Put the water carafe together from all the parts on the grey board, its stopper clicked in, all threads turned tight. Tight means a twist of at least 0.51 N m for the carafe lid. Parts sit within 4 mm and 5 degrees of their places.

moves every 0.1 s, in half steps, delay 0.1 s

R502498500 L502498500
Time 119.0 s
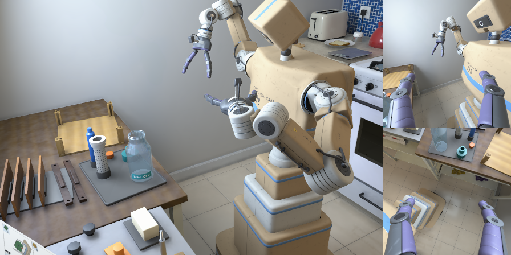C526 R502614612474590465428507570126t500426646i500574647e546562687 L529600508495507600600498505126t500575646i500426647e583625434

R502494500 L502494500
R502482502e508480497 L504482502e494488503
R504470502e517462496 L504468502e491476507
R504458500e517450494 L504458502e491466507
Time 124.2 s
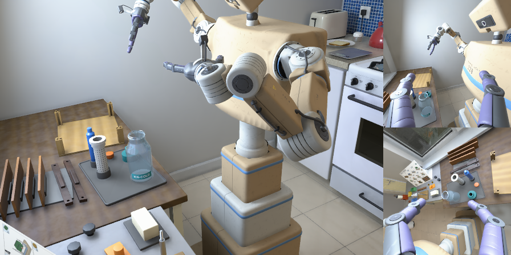C526 R439575587474569432480565574084t500449646i500550647e491545675 L501565483480507598598498520126t500575646i500426647e562592421

R453520503464540459500t500501500
R461524499469534462500e459574497
R464528494472534461500e480546498
R463540485470536452500e494522500
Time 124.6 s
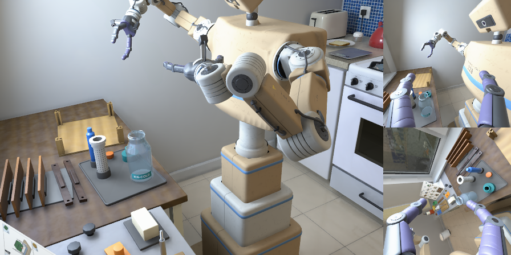C526 R429579587473559424518581556081t500450646i500548647e482564676 L501565483480507598598498520126t500575646i500426647e562592421

R461552475468536443500
R461562460470536437500
R465568446474534437500
R475570435481532436500
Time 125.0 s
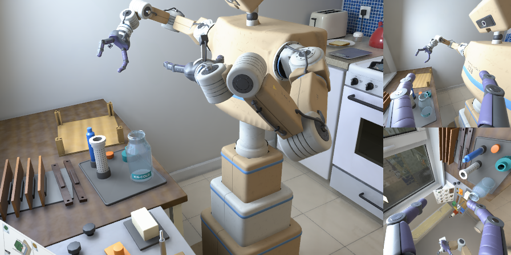C526 R419592580475552418568569523082t500451646i500549647e478570675 L501565483480507598598498520126t500575646i500426647e562592421

R485570429488528440500
R494566427494524446500
R500564425498522449500
R507564425503522451500
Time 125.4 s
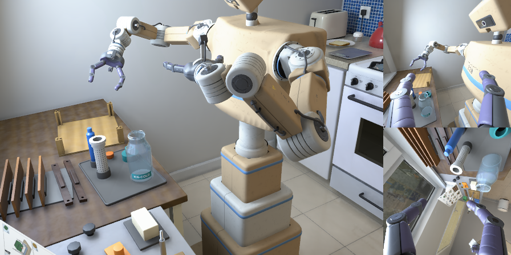C526 R415606566481553418593538504082t500451646i500549647e464584663 L501565483480507598598498520126t500575646i500426647e562592421

R509566424511522455500
R511564426515524461500
R512568427521528462500
R511572432528534466500e459496403
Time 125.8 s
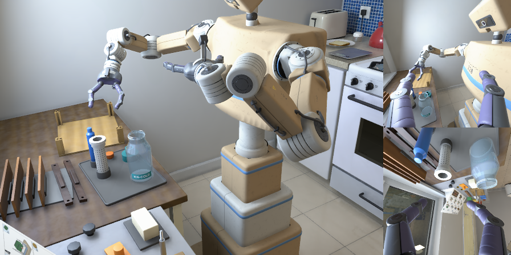C526 R417621550488563424599504488082t500451646i500549647e453593645 L501565483480507598598498520126t500575646i500426647e562592421

R502572440534540474500e461472402
R486556461534544489500e469456412
R475540478532544499500e477452421
R474520495524532505500e486462440
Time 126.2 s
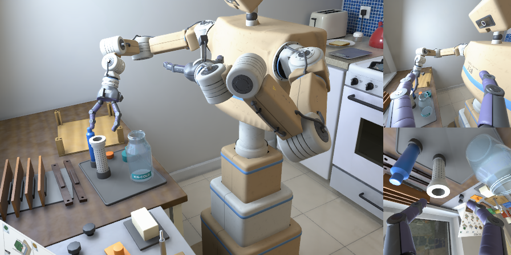C526 R415638537481583448589493456082t500451646i500549647e445589625 L501565483480507598598498520126t500575646i500426647e562592421

R481506503513520506500e493470467
R490500506505508504500e497484482
R499498504501502502500
hold
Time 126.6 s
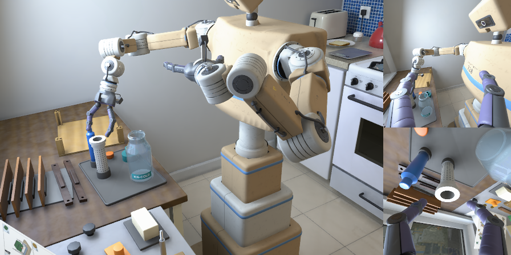C526 R411640537473587458583500444082t500451646i500549647e443582617 L501565483480507598598498520126t500575646i500426647e562592421

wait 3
R503496503
hold
R503496503
hold
hold
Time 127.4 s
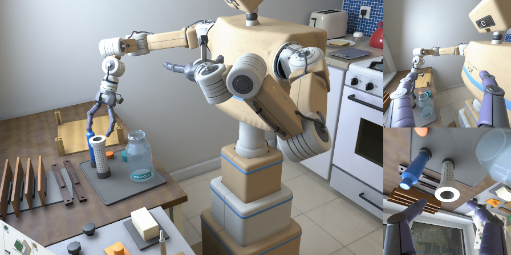C526 R411640537472586458583500444082t500451646i500549647e443582618 L501565483480507598598498520126t500575646i500426647e562592421

hold
R500504500
R499514498
R500524494
R498532493t500505500i500495500
R497528495
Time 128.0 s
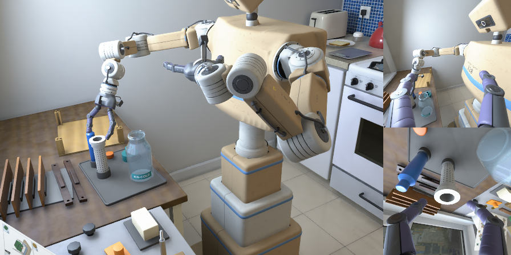C526 R411644536472587458583500444082t500451646i500549647e444584617 L501565483480507598598498520126t500575646i500426647e562592421

R499518498i500495500
R501506498500500500500i500497500
R502500501t500501500
Rt500499500i500497500
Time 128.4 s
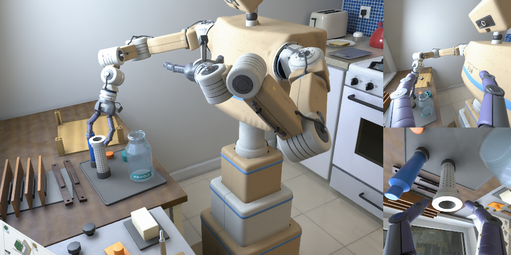C526 R410648535472587458583500444072t500455646i500544647e444586616 L501565483480507598598498520126t500575646i500426647e562592421

Rt500505499i500489499
Rt500504500i500495500
Rt500505500i500495500
Rt500505500i500495500
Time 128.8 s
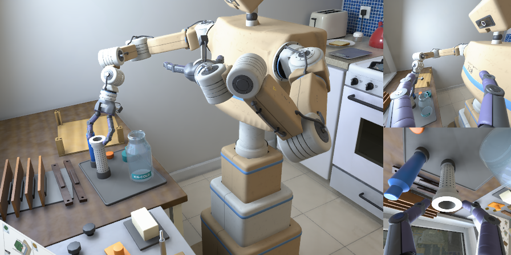C526 R410648535472587459583500444061t500459646i500536646e444586616 L501565483480507598598498520126t500575646i500426647e562592421

Rt500505500i500495500
Rt500501500i500499500
Rt500506499i500491499
Rt500512498i500481496
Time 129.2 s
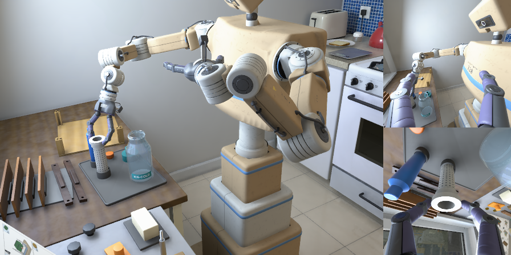C526 R410648535472587459583500444056t500462646i500535647e444586616 L501565483480507598598498520126t500575646i500426647e562592421

Rt500517496i500474493
Ri500476493
Rt500519496i500474493
hold
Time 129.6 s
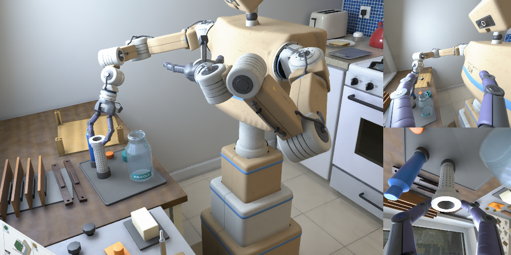C526 R410648535472587459583500444052t500464645i500532646e444586616 L501565483480507598598498520126t500575646i500426647e562592421

hold
R501486502
R501472502
R504452501
R504434501e494454490
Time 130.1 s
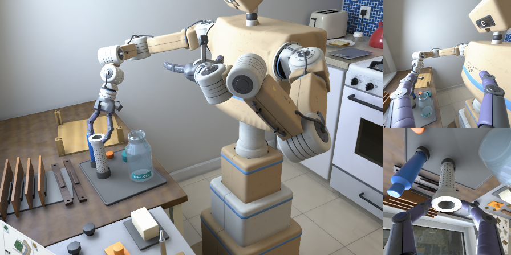C526 R410646535472587458583500444052t500465646i500533646e444585616 L501565483480507598598498520126t500575646i500426647e562592421

R504416501e495432495
R508404500e498414493 Le498496499
R517398499e504408493
R525400499e511406491
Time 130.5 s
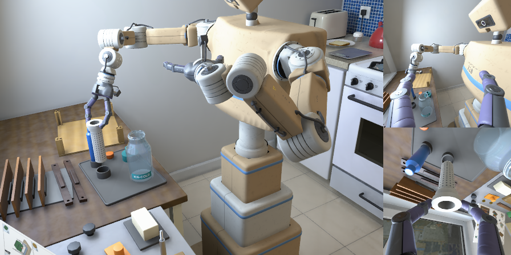C526 R410629535472586458583500444052t500465646i500533646e443571615 L501565483480507598598498520126t500575646i500426647e562592421

R530402498e518406495
R534404499500502500500e525406493
R549414497e529416494
R567428492e533422493
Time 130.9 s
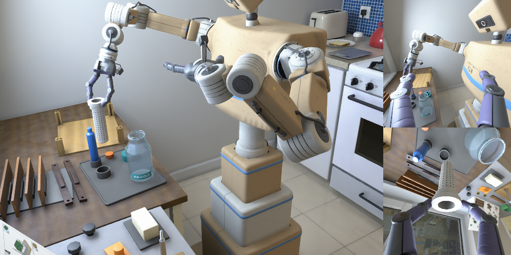C526 R415610534472586458583500444052t500465646i500533646e447551615 L501565483480507598598498520126t500575646i500426647e562592421

R584456490e529438492
R594478489e528448489
R592494491e521464483
R581502492501500498500e514480479
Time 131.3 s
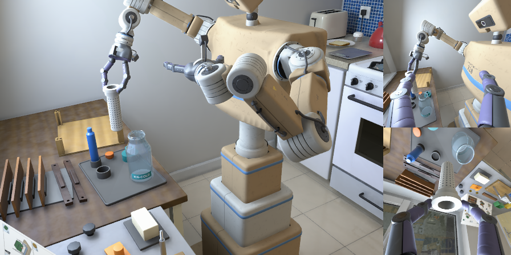C526 R433598532471586459582501443052t500465646i500533646e454536614 L501565483480507598598498520126t500575646i500426647e562592421

R557502495
R534500497
R516498501
hold
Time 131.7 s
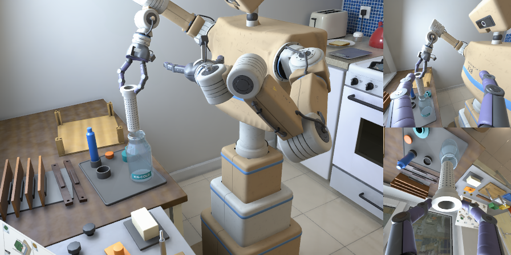C526 R446598530471587459582500443052t500465646i500533646e456532611 L501565482480507598598498520126t500575646i500426647e562592421

hold
hold
R503508503
R504522501499500498500
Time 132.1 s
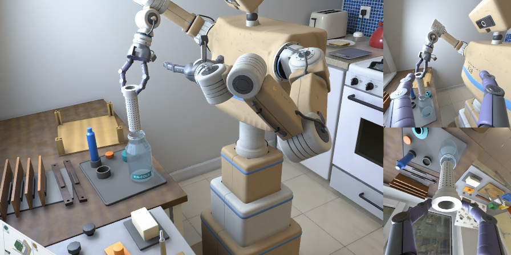C526 R447598530472587459582500443052t500465646i500533646e456532611 L501565482480507598598498520126t500575646i500426647e562592421

R504540501
R501556502
R501570502
R501576502
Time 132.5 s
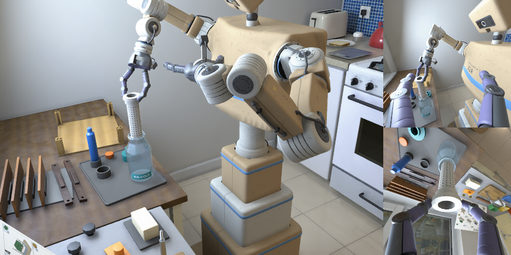C526 R447605530473587459582499443052t500465646i500533646e453537610 L501565482480507598598498520126t500575646i500426647e562592421

R503580505e480544484
R503580505
R503570503
R501560502
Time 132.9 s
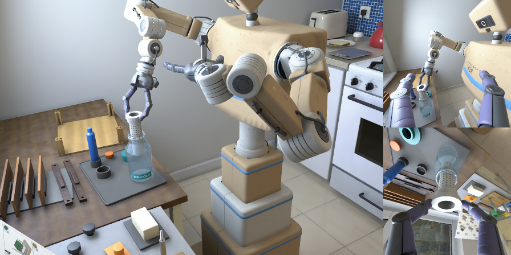C526 R447625530473587459582499443052t500465646i500533646e449547606 L501565482480507598598498520126t500575646i500426647e562592421

R501548502
R501534504
R501524504
R501520502t500513498i500479495
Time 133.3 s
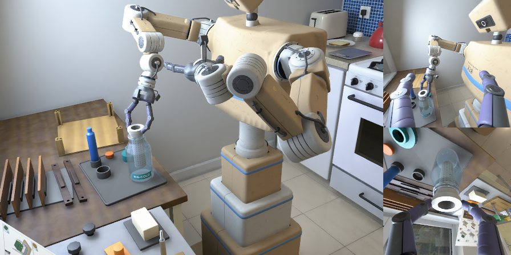C526 R447636530473587459582499443052t500465646i500533646e446555604 L501565482480507598598498520126t500575646i500426647e562592421

Rt500504500i500493499
R501502502t500499500i500501500
Rt500497500i500503500
Rt500496500i500505500
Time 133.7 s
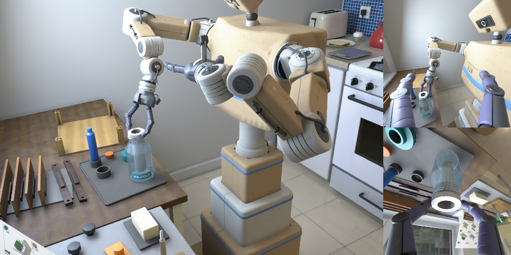C526 R447640530473587459582499443054t500463646i500534647e446557604 L501565482480507598598498520126t500575646i500426647e562592421

Rt500492500i500510500
Rt500495500i500508500
Rt500498500i500504500
hold
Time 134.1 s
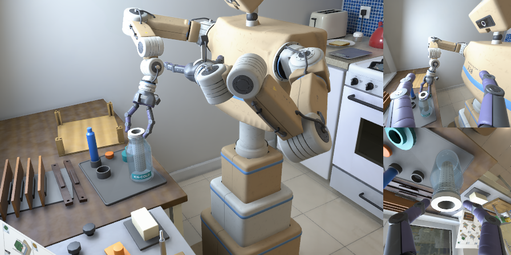C526 R447640530473587459582499443070t500456646i500542647e445557604 L501565482480507598598498520126t500575646i500426647e562592421

hold
R501484502500502500500
R499470504500504500500
R484460512500512500500
R462458525502520501500t500506500i500494500e508468517
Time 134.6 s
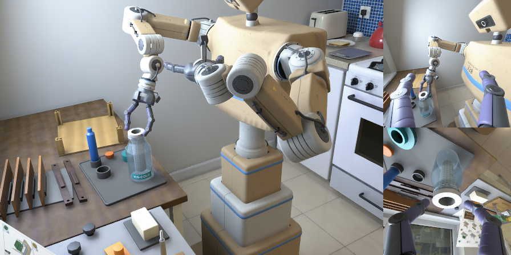C526 R447637530472587459581499442070t500456646i500543647e446555604 L501565482480507598598498520126t500575646i500426647e562592421

R437474538502524501500t500512500i500488500
R418494547502526501500t500512500i500488500
R409506551500526500500t500501500i500497500
R408510553499526502500t500507499i500489498
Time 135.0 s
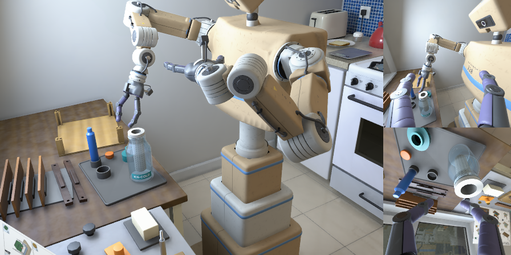C526 R434632537466587465571500429050t500467646i500534647e446552610 L502565482480507598598498520126t500575646i500426647e562592421

R411512552499526504500t500503499i500496499
R413512550499526504500t500510498i500487497e497514524
R416512547499526504500t500501500i500498500
R428510542499522504500t500506499i500490498
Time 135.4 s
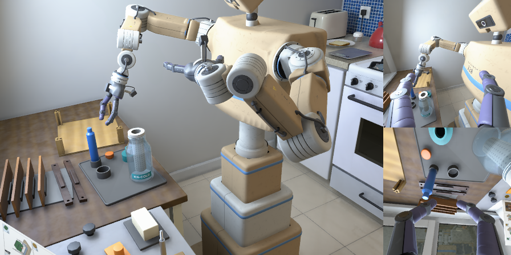C526 R413635548459587472555500417037t500472645i500526645e445556618 L501565483480507598598498520126t500575646i500426647e562592421

R448508531499516504500t500497502i500505502
R467504520499510504500t500497501
R487500509
Rt500499500
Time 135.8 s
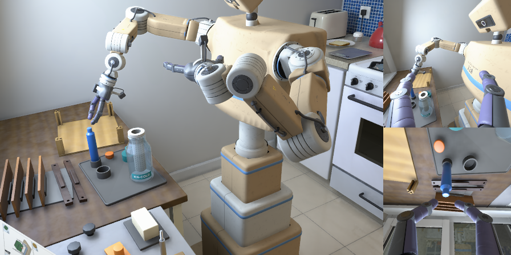C526 R401637555454586477545500410036t500472646i500525646e445559621 L501565483480507598598498520126t500575646i500426647e562592421

hold
hold
R500506500
R499516498
R495526496
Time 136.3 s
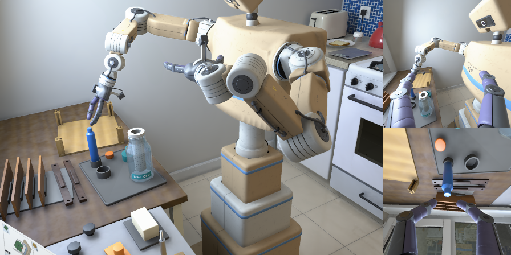C526 R400638555453586477544501410039t500471646i500527647e445559620 L501565483480507598598498520126t500575646i500426647e562592421

R493532496t500505500i500495500
R493528496498500499500
R497518497t500505500i500495500
R500506500500500500500i500495499
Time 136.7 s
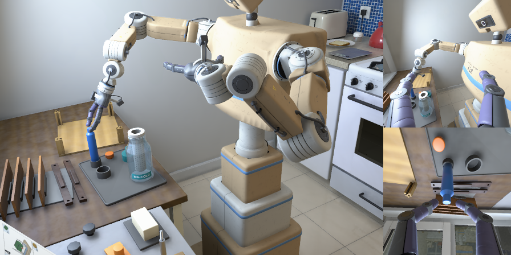C526 R398645554454586477544500410033t500475646i500524647e444563619 L501565483480507598598498520126t500575646i500426647e562592421

Rt500508498i500487496
Rt500501500i500499500
Rt500503501i500498501
Rt500502501i500499502
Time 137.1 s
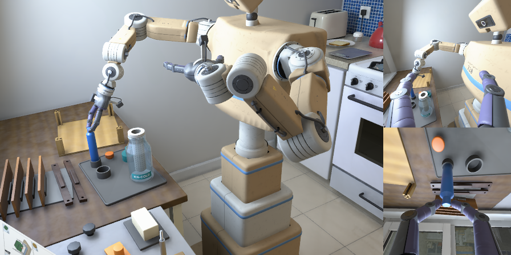C526 R398646554454586477544500410018t500481645i500516645e444564618 L501565483480507598598498520126t500575646i500426647e562592421

Rt500504501
Rt500505500i500495500
Rt500505500i500495500
Rt500504498i500494498
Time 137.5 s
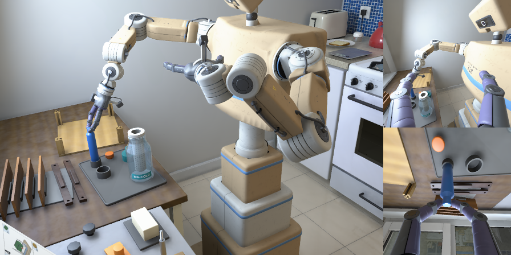C526 R398646554454586477544500410015t500484647i500515647e444564618 L501565483480507598598498520126t500575646i500426647e562592421

Rt500511495i500483492
Rt500517491i500474486
Rt500519491i500472485
Rt500519491
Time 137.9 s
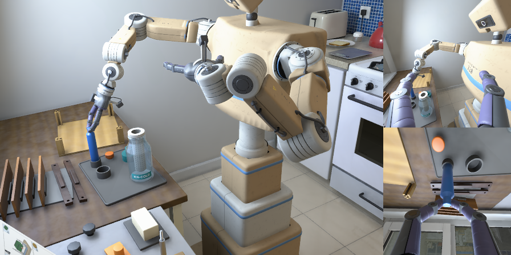C526 R398646554454586477544500410012t500485646i500513646e444564618 L501565483480507598598498520126t500575646i500426647e562592421

hold
hold
R502486501
R502472501
R501452502500498500500
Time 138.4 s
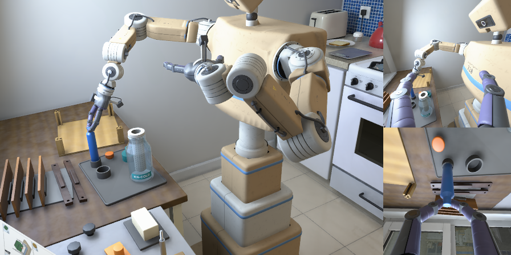C526 R398646554454586477544500410011t500486646i500513646e444564618 L501565483480507598598498520126t500575646i500426647e562592421

R503434503e508462502
R509418498500496500500e511452499
R516406494500492500500e513450504
R532408488501492498500e515452498
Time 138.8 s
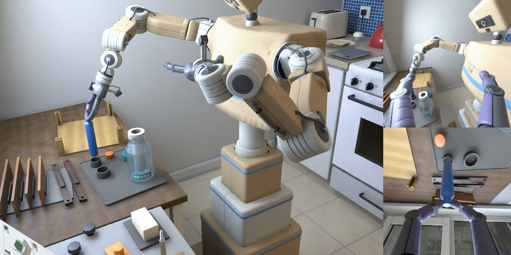C526 R399632553454586476546500411011t500486646i500513646e446556620 L501565483480507598598498520126t500575646i500426647e562592421

R547410480501492498500e517450492
R557416475500490500500
R558420473500492500500
R560420473501492498500e529440479
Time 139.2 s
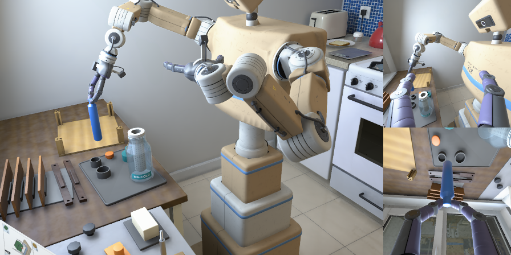C526 R407613549456586473552500415011t500486646i500513646e449545620 L501565483480507598598498520126t500575646i500426647e562592421

R562422472501492498500e540428478
R571430468500490500500e540434476
R578446466500490500500e533452472
R583468463500490500500
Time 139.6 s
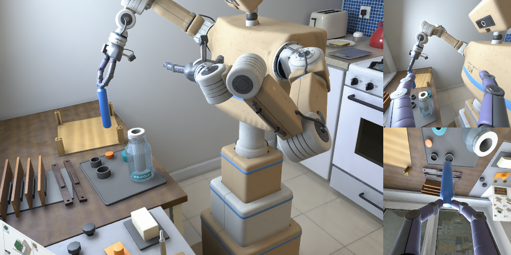C526 R421597542458586470557500418011t500486646i500513646e457531616 L501565483480507598598498520126t500575646i500426647e562592421

R588484461500490500500e525470461
R583496463501492498500e530468461
R573500469501494498500e525476463
R554500478500494500500e514488473
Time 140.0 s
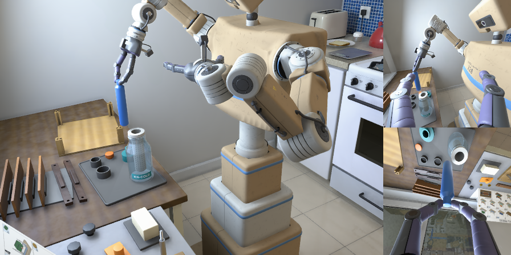C526 R439593534460586468563500422011t500486646i500513646e463523609 L501565482480507598598498520126t500575646i500426647e562592421

R533500486e507496483
R516500496
hold
hold
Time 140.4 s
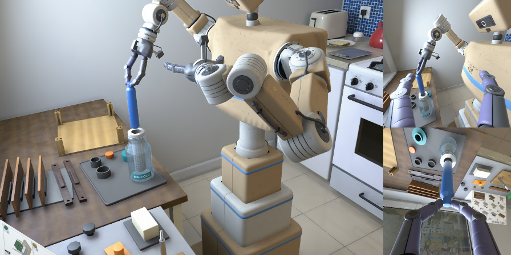C526 R447593530460586467564501424011t500486646i500513646e466521605 L501565482480507598598498520126t500575646i500426647e562592421

hold
hold
hold
R499496504
hold
